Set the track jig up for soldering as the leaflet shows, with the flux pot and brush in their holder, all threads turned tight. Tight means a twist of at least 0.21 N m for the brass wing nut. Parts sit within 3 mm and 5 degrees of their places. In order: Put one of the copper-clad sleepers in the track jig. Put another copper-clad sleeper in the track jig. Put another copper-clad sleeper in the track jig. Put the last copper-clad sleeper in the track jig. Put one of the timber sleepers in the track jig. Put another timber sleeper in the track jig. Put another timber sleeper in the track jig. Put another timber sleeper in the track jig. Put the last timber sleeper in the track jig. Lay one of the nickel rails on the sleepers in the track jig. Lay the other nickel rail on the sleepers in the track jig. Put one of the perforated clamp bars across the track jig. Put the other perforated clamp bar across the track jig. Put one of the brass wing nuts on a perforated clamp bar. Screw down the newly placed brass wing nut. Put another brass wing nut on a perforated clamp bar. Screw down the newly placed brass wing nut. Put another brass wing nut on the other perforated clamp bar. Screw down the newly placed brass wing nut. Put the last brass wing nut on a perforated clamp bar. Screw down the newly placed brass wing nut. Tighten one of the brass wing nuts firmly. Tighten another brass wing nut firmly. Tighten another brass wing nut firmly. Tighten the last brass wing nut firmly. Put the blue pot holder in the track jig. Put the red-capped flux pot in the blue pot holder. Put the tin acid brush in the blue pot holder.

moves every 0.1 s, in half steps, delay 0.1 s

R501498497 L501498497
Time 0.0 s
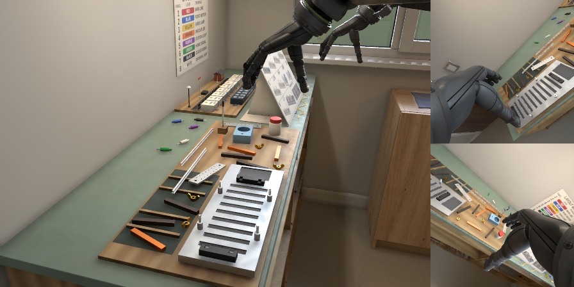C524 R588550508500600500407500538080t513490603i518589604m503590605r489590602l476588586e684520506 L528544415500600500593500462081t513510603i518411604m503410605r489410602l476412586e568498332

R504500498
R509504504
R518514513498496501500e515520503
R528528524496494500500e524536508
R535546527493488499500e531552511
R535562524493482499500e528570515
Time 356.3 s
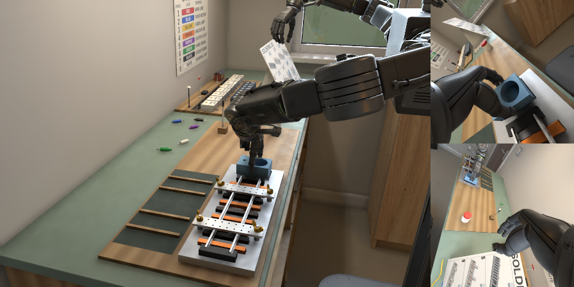C524 R565552598500600500421500439021t512522604i518556605m503556605r489557602l477558591e653529617 L527612472500600500469500405053t512494605i520428606m505428606r492464547l482465543e553540393

hold
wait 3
L503500501
hold
hold
hold
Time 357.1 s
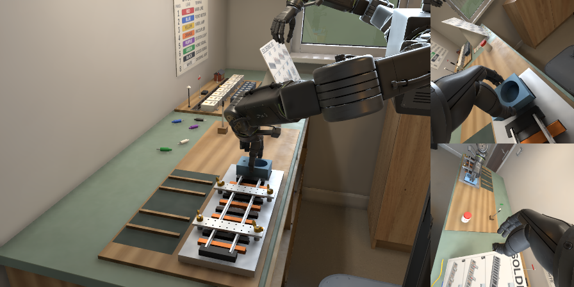C524 R565552598500600500421500439021t512522604i518556605m503556605r489557602l477558591e653529617 L527613473500600500469500405053t512494605i520428606m505428606r492464547l482465543e553540393

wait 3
Lt500484499
hold
hold
L502500499500498500500
L503500501500496500500
L503502501
L502504499
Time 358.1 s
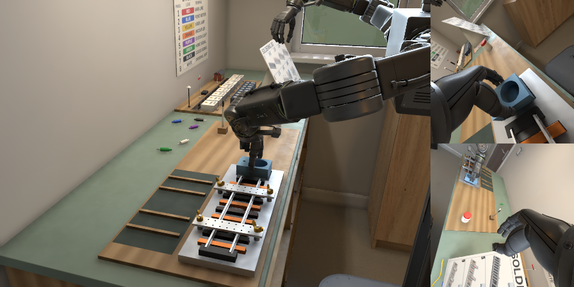C524 R565552598500600500421500439021t512522604i518556605m503556605r489557602l477558591e653529617 L527613473500600500470500405053t512494605i520428606m505428606r492464547l482465543e553540393

L504506498
L502506499
L502506499
L502508499
hold
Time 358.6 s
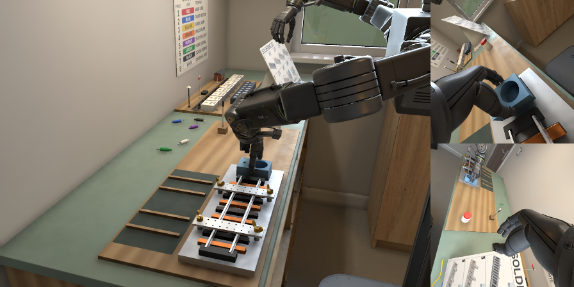C524 R565552597500600500421500439021t512522604i518556605m503556605r489557602l477558591e653529617 L527614473500600500471500404053t512494605i520428606m505428606r492464547l482465543e553540394

L502498499
hold
hold
hold
hold
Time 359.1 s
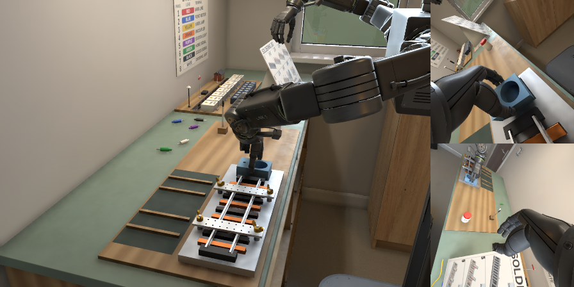C524 R565552598500600500421500439021t512522604i518556605m503556605r489557602l477558591e653529617 L527614473500600500471500404053t512494605i520428606m505428606r492464547l482465543e553540394

hold
hold
L503498497500498500500
L503500497
L503502497499498498500
L501504497498498496500
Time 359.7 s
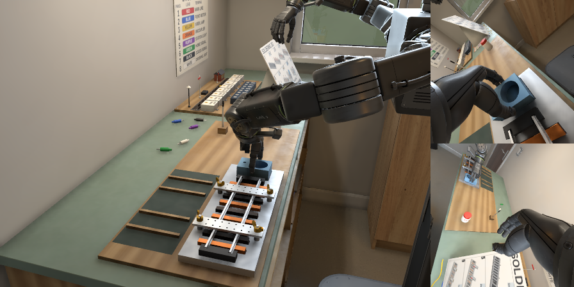C524 R565552598500600500421500439021t512522604i518556605m503556605r489557602l477558591e653529617 L527614473500600500472500404053t512494605i520428606m505428606r492464547l482465543e553540393

L500506500
L500506500499500498500
hold
hold
hold
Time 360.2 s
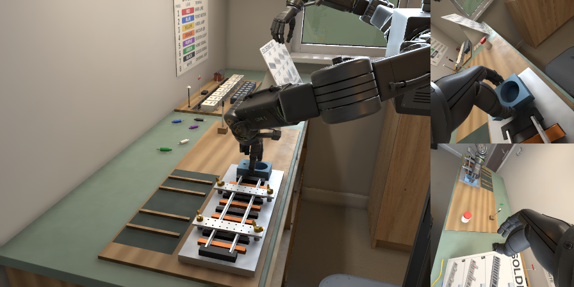C524 R565552598500600500421500439021t512522604i518556605m503556605r489557602l477558591e653529617 L527615473502600499472500404053t512494605i520428606m505428606r492464547l482465543e553541394

Lt501490500i500505500m500506499
Lt500498500i500501500m500501500
Lt500501500i500499500m500499500
Lt500501500i500498500m500498500
Lt500502500i500498500m500498500
Lt500502500i500497500m500497500
Lt500503500i500497500m500496500
Li500497500r500500501l500501501
Lr500502505l500502505
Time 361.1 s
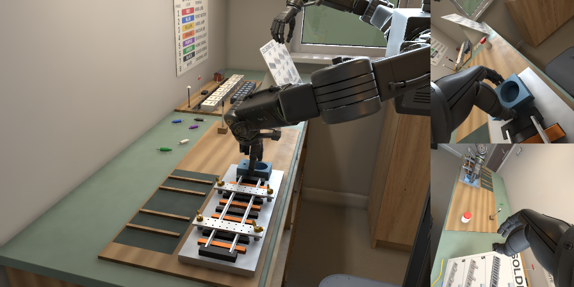C524 R565552598500600500421500439021t512522604i518556605m503556605r489557602l477558591e653529617 L527615473502600499472500404062t512498605i520424606m505423606r492464547l482465543e553541394

Lt501501500
Lr500500503
Lt501501500r500500502
Ll501500501
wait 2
L501484497t500502500
L502466499t501500500m500501500r500501503l500500502
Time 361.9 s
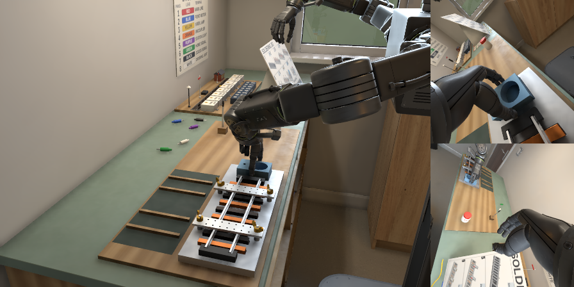C524 R565552598500600500421500439021t512522604i518556605m503556605r489557602l477558591e653529617 L527615473502600499472500404064t512499605i520423606m505422606r492465553l482467548e553541394

L509444516500496500500t500496500i500503500m500505500
L517434539500490500500t500496500
L525440570500482500500t500496500i500503500m500505500e481464528
L532456595500478500500t500496500i500503500m500504500e468458548
L538472610500474500500t500496500i500503500e458460570
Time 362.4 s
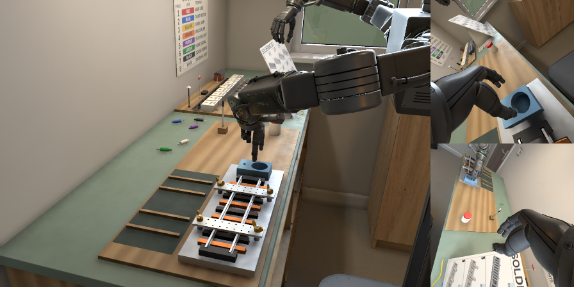C524 R565552597500600500421500439021t512522604i518556605m503556605r489557602l477558591e653529617 L529605478502600499477500403057t513496605i520426606m505427606r492466556l482467550e552537395

L541482617501472502500t500496500i500503500e456458584
L544488618501470502500t500495500i500501500m500503499r500500499e457454597
L545490620503470501500t499500500m500500499r499500500e460450611
L545490620503470501500t500496500i500502500m500502500e466454619
L543490621503472501500t500501500i500501500m500499501
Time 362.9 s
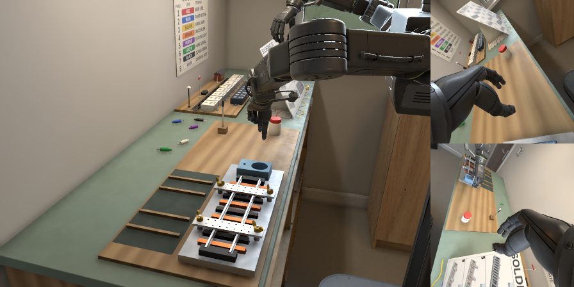C524 R565552598500600500421500439021t512522604i518556605m503556605r489557602l477558591e653529617 L537601502502600499497499400048t513490605i520429606m505431605r492466555l482467550e543527412

L543490621503472501500
L543490621503470503500m500499500r501500500
L543490621503470503500
L543490621503470503500
L541494622503470503500e503526625
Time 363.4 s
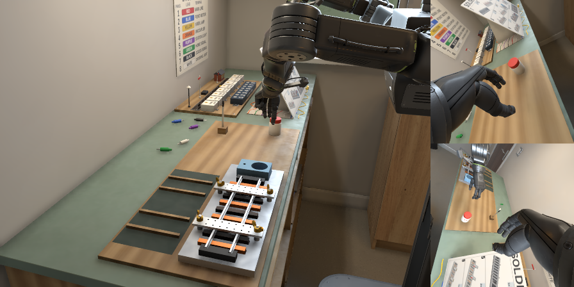C524 R565552598500600500421500439021t512522604i518556605m503556605r489557602l477558591e653529617 L545600527501600499517499401048t513491605i520430606m505430605r492466556l482467550e539525437

L540502618503470501500e512526625
L536516600503474501500
L529532577501480502500
L518536547
L509534522501494502500
